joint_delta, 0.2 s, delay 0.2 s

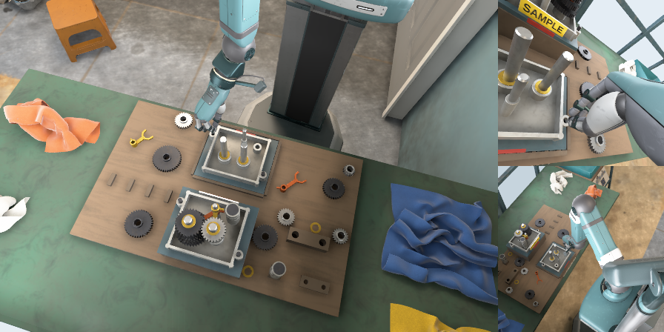R joints 24 51 129 -36 0, 472 -164 89, 0 0 -100, 92 -40 0, 1, tips 15 37 124, 24 51 125, 7 55 125. Torso joints 781. Base. Camera 864 81 858, -38 -13 -92, -38 93 3

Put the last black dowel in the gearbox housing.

R499525486489501499t499505499i500499499m500496498 B500500500
